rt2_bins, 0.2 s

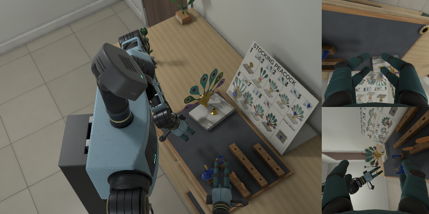R 326 61 216, 11 97 -20, 4 -21 -98, 112, tips 19 -66 131, 19 66 131, -19 66 131, -19 -66 131. L 185 340 120, 30 33 -89, -62 78 8, 25, tips 18 21 131, 19 -20 131, -19 -20 131, -19 20 131. Base. Camera 310 -729 1669, -12 61 -78, 99 2 -14

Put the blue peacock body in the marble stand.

0 128 128 128 128 128 128 0 128 128 128 128 128 128 128 128 128 128 128 128 140 100 130 110 148 119 197 128 128 128 128 128 128 128 128 128 128 128 128 128 128 128
